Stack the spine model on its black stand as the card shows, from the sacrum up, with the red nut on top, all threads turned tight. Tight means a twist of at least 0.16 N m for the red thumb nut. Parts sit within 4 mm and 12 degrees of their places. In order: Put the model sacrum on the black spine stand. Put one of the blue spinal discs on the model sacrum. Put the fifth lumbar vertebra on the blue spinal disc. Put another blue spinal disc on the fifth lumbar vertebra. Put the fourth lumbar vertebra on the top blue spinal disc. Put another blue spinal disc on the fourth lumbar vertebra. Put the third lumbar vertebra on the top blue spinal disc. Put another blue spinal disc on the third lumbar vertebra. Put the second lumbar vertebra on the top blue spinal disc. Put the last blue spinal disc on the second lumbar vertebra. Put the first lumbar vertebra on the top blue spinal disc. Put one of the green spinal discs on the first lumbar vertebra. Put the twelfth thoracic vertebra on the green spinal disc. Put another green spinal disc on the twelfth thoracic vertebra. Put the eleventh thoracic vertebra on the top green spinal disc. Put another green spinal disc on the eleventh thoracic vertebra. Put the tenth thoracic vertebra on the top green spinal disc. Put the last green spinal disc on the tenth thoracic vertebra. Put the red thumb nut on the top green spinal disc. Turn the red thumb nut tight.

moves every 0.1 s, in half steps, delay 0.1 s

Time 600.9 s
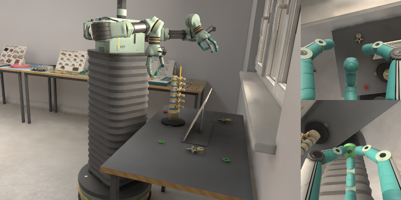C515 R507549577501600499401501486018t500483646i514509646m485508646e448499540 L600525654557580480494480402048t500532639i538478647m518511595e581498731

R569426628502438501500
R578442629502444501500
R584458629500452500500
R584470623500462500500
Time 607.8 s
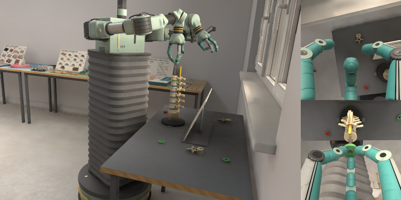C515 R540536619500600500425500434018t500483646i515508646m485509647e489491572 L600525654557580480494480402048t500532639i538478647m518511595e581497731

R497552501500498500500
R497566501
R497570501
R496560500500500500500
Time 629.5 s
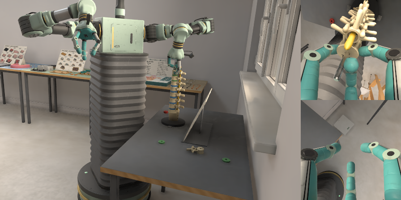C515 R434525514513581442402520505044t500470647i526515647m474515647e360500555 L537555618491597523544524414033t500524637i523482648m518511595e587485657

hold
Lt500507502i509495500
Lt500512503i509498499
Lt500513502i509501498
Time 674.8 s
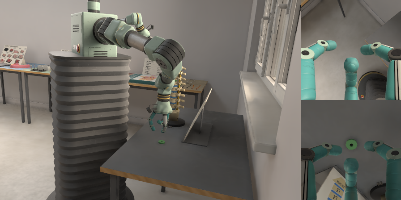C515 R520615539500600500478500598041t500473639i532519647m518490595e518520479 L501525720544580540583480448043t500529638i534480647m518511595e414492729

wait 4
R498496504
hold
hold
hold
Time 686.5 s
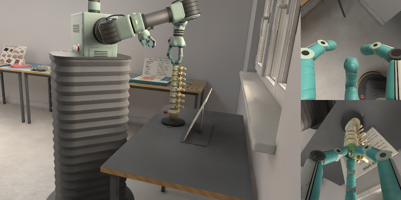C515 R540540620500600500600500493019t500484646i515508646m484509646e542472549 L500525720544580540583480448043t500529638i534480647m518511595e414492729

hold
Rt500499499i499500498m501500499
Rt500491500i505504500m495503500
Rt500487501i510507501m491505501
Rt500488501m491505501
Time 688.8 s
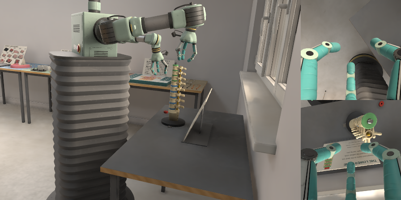C515 R550532602486599508580507560043t500470646i526515647m474515646e544482529 L521569700517596520590493457058t500548647i528484646m473484646e447510719

R528512445503426512500 L556620424482488512500t500488500
R525510446503426514500 L555618421483488510500t500494499i491505498m508505498
R525508447501426513500 L556616420483490510500t500486495i480511492m519511492
R521506450499426513500 L553612423485492509500t500497500i498501500m502501500
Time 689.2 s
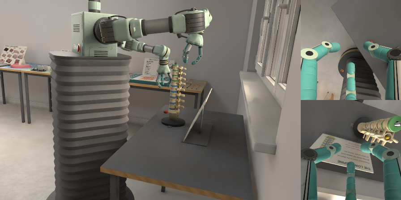C515 R555535592476597502547510588043t500470646i526515647m474515646e544487525 L530590687507599511594497465048t500535647i527485646m474485646e461522707

R520506452497426512500e503498519 L548606429488494508500t500500501i507496502m493496502
R519504456496428509500e498466521 L536588446491496505500
R517502460496432509500e492440523 L523568462492498503500i507496502m493496502
R515500459494436508500e488424528 L510544481
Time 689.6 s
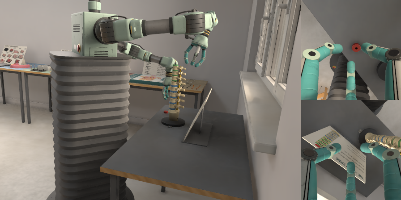C515 R559536584470595490505512599043t500470646i526515647m474515646e544487527 L539609674501600503595500469043t500531646i525486646m475486646e472534692

R514498458494434508500e488434528 L504528491496500500500
R514496458494432508500e494462524 L499514497
R515496459495428507500e498486514
R515498459493426506500e502502510
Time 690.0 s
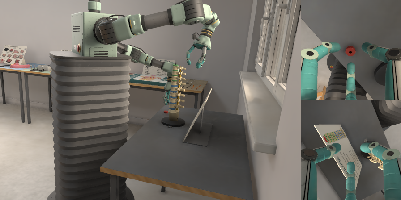C515 R562536576472593476467515593043t500470646i526515647m474515646e542476529 L541616672500600500595500469047t500532646i527484647m473484647e474537686

R514496458491426505500e501504503
R511494459489426504500e498496499
R508492460490426502500e496490494
R508490462490424502500e495490487
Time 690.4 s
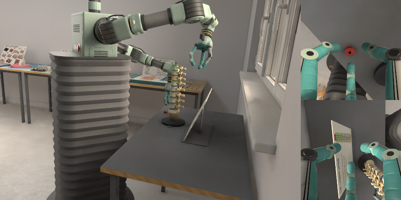C515 R565536569482591462431516571043t500470646i526515647m474515646e542475529 L541616672500600500595500469047t500532646i527484647m473484647e474538686

R506490461492424503500e494492478
R506488461490426502500e493498471
R505486463491426501500e492504462
R504486465492426499500e490504457
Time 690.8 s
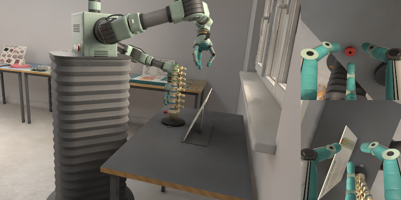C515 R567535562500589453408517534043t500470646i526515647m474515646e541473524 L541616672500600500595500469047t500532646i527484647m473484647e474537686

R503484467494426499500
R501482468494426499500
R500480470494426498500
R498480469493426497500
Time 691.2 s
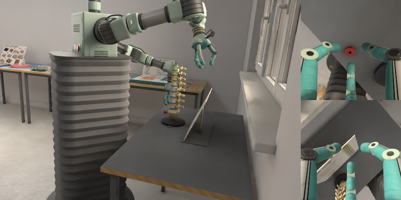C515 R569533556520587454402518491043t500470646i526515647m474515646e538474515 L541616672500600500595500469047t500532646i527484647m473484647e474537686

R499478471493426495500
R497478472493426495500
R495478476495426496500
R494478478495426496500
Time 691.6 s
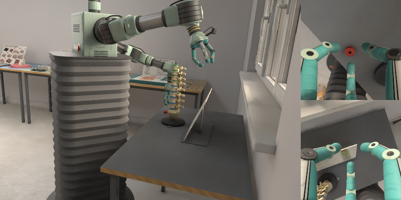C515 R570530551540584464415519450043t500470646i526515647m474515646e535481503 L541616672500600500595500469047t500532646i527484647m473484647e474538686

R493478482495426496500
R491478485496428494500
R491480490497432492500
R491484496497444492500
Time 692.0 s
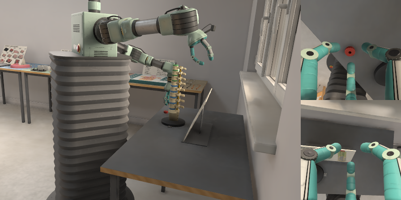C515 R570527548554583483444519419043t500470646i526515647m474515646e529490490 L541616672500600500595500469047t500532646i527484647m473484647e474538686

R492486499499456493500
R493490501500472496500
hold
R495496502500496500500
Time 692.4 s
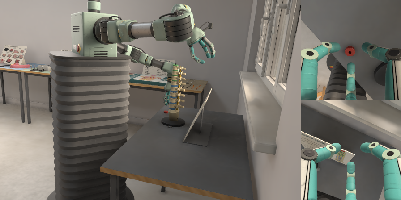C515 R569525548560580498470520407043t500470646i526515647m474515646e524495482 L541616672500600500595500469047t500532646i527484647m473484647e474538686

hold
hold
hold
hold
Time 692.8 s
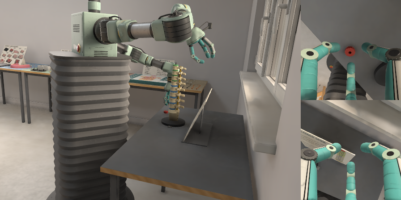C515 R569525548560580499471520406043t500470646i526515647m474515646e523495482 L541616672500600500595500469047t500532646i527484647m473484647e474538686

hold
R496496505 L497496503
R495496507
hold
L495496502
hold
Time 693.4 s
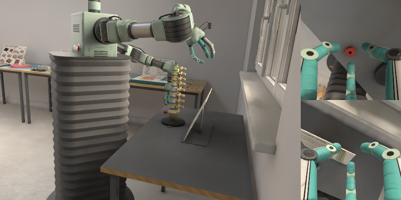C515 R569525549560580499471520406043t500470646i526515647m474515646e524495482 L541616672500600500595500469047t500532646i527484647m473484647e474538686

L496496500
hold
L493504497
L483520488
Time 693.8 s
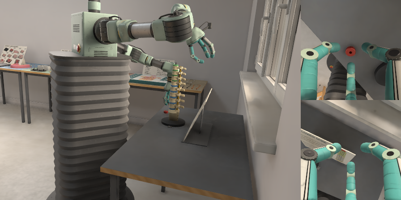C515 R569525549560580499471520406043t500470646i526515647m474515646e524495482 L540616672500600500595500469047t500532646i527484647m473484647e474538686

L473538482
L466552477
L466554477
L475548483
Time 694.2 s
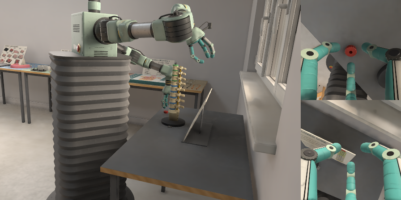C515 R569525549560580499471520406043t500470646i526515647m474515646e524495482 L537622669500600500595500469048t500532646i527484647m473484647e472541686

L483536488
L493524497
L496514498
L497506501
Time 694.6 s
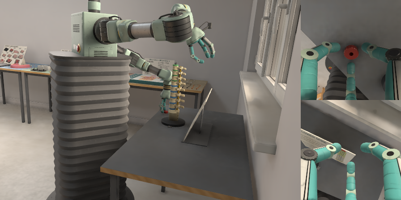C515 R569525549560580499471520406043t500470646i526515647m474515646e524495482 L534629667500600500595500469048t500532646i527484647m473484647e470545684

hold
hold
hold
Lt500495500i496503500m504502500
hold
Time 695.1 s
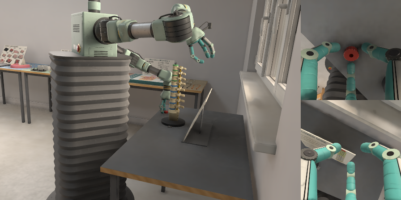C515 R569525549560580499471520406043t500470646i526515647m474515646e524495482 L534630667500600500595500469047t500532646i527484647m473484647e470546684

Li496503500m504502500
Lt500495500i495502500m504502500
Li495502500m504502500
Lt500495500i495502500m504502500
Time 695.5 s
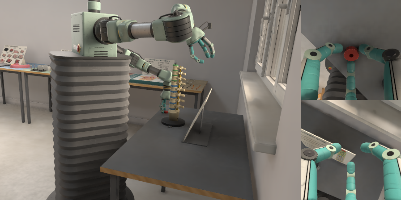C515 R569525549560580499471520406043t500470646i526515647m474515646e524495482 L534630667500600500595500469035t500525646i522487647m477487647e470546684

Lt500495500i495503500m504503500
Lt500495500i496503500m504503500
Lt500495500i495503500m504503500
Lt500497498i495503497m505503497
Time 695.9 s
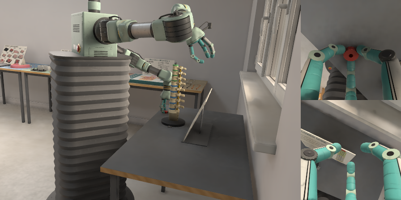C515 R569525549560580499471520406043t500470646i526515647m474515646e524495482 L535630667500600500595500469027t500521647i518489647m481489647e470546684

Lt500492496i489507494m511506494
Lt500487494i483510490m517509491
Lt500487494i484509491
hold
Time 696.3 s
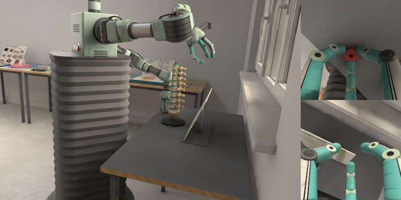C515 R569525549560580499471520406043t500470646i526515647m474515646e524495482 L534630668500600500595500469024t500520646i516490646m482490646e470546684

hold
L496476498
L496452498
L497420497500502500500
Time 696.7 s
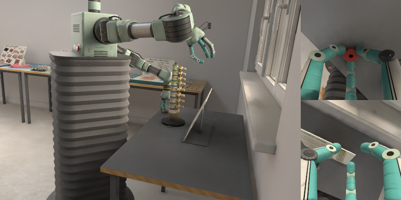C515 R569525549560580499471520406043t500470646i526515647m474515646e524495482 L534629667500600500595500469024t500520646i516490646m482490646e470546684

R496496500 L494400489500508500500e506446537
L488378473500522500500e507432540
Re505510504 L481362457500536500500
L473352445500546500500
